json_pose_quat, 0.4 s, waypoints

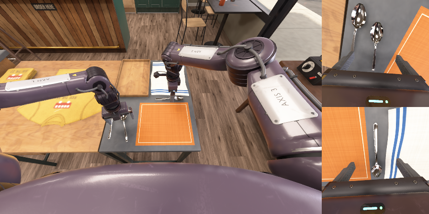R 598 -61 73, -1 0 -100, 100 5 -1, 110. L 412 214 74, 0 0 -100, 27 -96 0, 110. Base. Head 0 57. Camera 126 2 648, 54 0 -84, 0 -100 0
{"right": {"position": [0.598, -0.061, 0.073], "rotation": [0.001, -0.688, -0.726, 0.002], "gripper": 0.110}, "left": {"position": [0.412, 0.214, 0.074], "rotation": [0.001, -0.991, -0.136, 0.000], "gripper": 0.110}, "base": [0.000, 0.000, 0.000], "head": [0.000, 0.999]}

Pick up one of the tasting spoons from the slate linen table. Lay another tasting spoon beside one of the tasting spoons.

{"right": {"position": [0.600, -0.061, 0.051], "rotation": [-0.001, -0.695, -0.719, 0.002], "gripper": 0.070}, "left": {"position": [0.411, 0.214, 0.052], "rotation": [0.000, -0.991, -0.136, 0.002], "gripper": 0.070}}
